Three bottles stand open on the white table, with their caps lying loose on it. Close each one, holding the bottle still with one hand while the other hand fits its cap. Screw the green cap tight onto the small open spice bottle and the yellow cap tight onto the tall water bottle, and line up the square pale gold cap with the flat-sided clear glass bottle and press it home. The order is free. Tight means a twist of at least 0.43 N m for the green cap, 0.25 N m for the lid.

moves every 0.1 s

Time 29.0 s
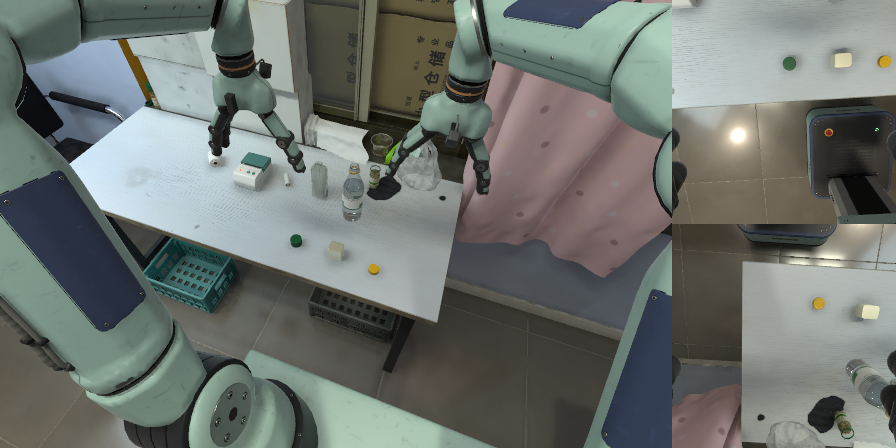C552 R550618376500600500406500535152t500408677i515590678m485590678e569536290 L459614387500600500594500465152t500592677i515409678m485409678e428527305

hold
R500505505500498503500t500504500i500497500m500497500 L501509501500497500500t500496500i500504500m500504500
R499513512499496509500t500507500i500493500m500493500 L503524504500493500500t500493500i500508500m500508500
R500523521497494515500t500509500i500490500m500490500 L506542508500487500500t500490500i500510500m500510500
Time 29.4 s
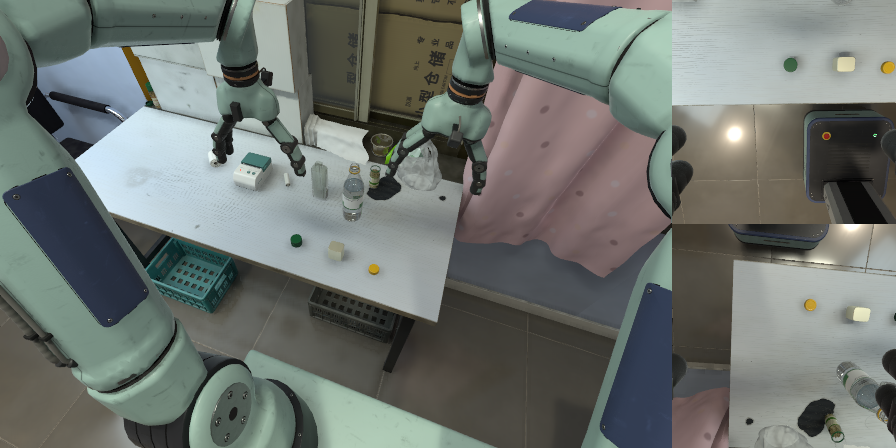C552 R549621379492600499405493532148t500414677i515584679m485584679e571538293 L460620388500600500596500471148t500586677i515416678m485416678e429527308

R500530529497494521500t500510500i500490500m500490500 L507554511500483500500t500490500i500510500m500510500
R499533532497496525500t500509500i500490500m500490500 L508561511500481500500t500491500i500510500m500510500
R499534532497498528500t500507499i500490499m500490499 L508562511501481500500t500493500i500510500m500510500
R499535532498502529500t500506499i500490499m500490499 L508562510501481500500t500494500i500510500m500510500
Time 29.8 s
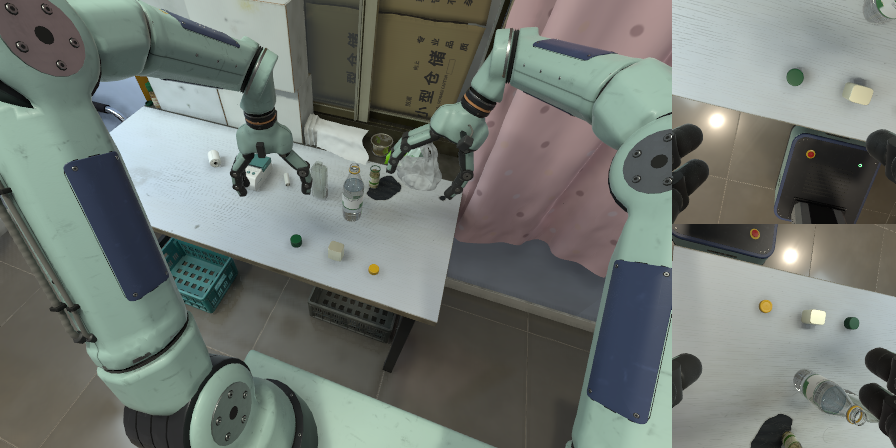C552 R548635392458590492412462528123t500425677i515571678m485571678e581554308 L463646393499600499600501498123t500575677i515429678m485429678e433532320

R499536532498506530500t500506500i500490500m500490500 L508562511501481500500t500494500i500510500m500510500
R498535532497509531500t500507500i500490500m500490500 L508562511501481499500t500493500i500511500m500511500
R498536532497512531500t500508500i500489500m500489500 L508562511501481499500t500493500i500511500m500511500
R498536531496516531500t500508500i500489500m500489500 L508562510501481500500t500492500i500511500m500511500
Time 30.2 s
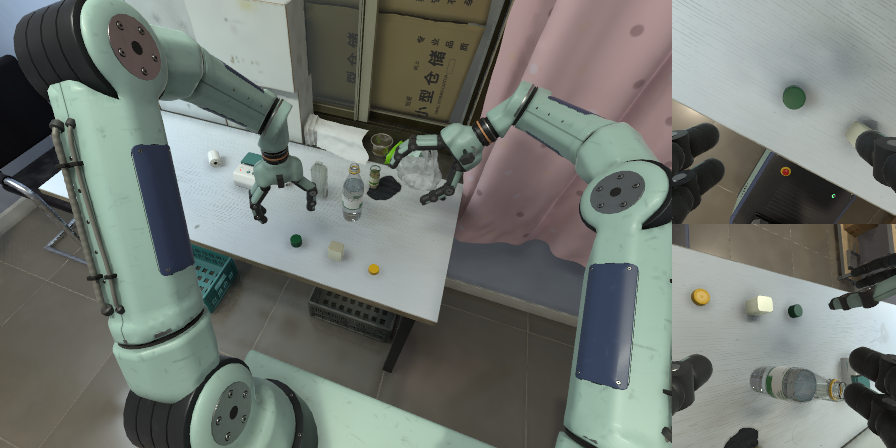C552 R546649405424565497440431541102t500434677i515558678m485558678e594580320 L466672397500600499597500526102t500566677i515442678m485442678e439541335

R498536530495519531500t500508500i500489500m500489500 L509562510501481500500t500492500i500511500m500511500e518531537
R498537530494522530500t500508500i500488500m500488500 L508556510501482500500t500491500i500511500m500511500e516531533
R497537530493524529500t500509500i500488500m500488500 L506546509501485500500t500491500i500512500m500512500e514527526
R495536530491526527500t500509500i500488500m500488500 L503529505502491500500t500491500i500512500m500512500
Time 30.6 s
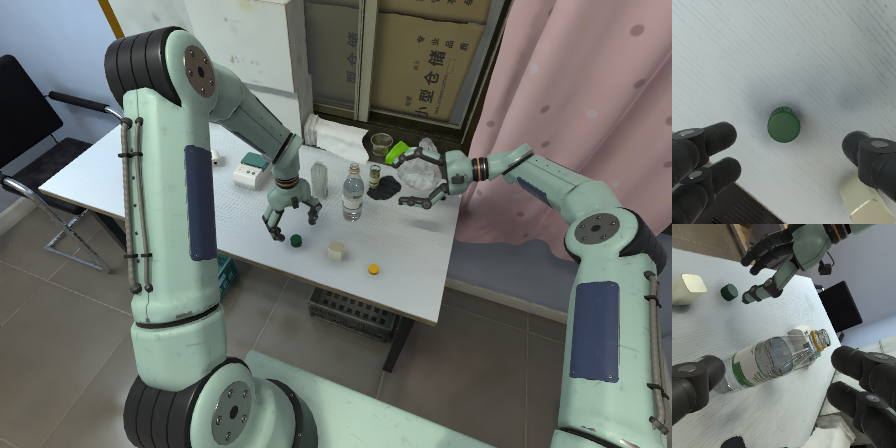C552 R544663418406530519487421560077t500444677i515544678m485544678e604606323 L469694401500600499588501548077t500556677i515456678m485456678e447554349

R495535529489528526500t500509500i500495500m500495500 L501512502t500491500i500512500m500512500
R494535529487530525500t500509500i500495500m500495500 Lt500491500i500505500m500505500
R494535529485531525500t500510500 Lt500490500i500505500m500505500
R494534528483530524500t500511500i500497500m500497500 L500500500500500500500t500490500i500504500m500504500
